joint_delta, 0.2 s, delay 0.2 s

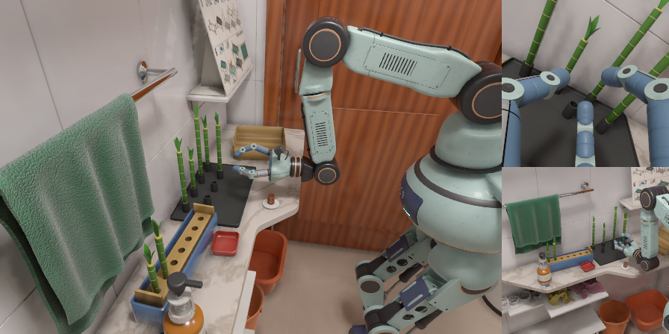R joints 6 63 124 -8 -104 89, 547 -26 123, 100 4 1, 4 -100 0, 36, tips 0 -26 146, 23 13 147, -23 13 147. Torso joints 286. Base. Camera 420 768 594, 10 -85 -51, -99 -12 1

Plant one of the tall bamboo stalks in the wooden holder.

R591497457460549511499t500499500i500501500m500501499 B500500500
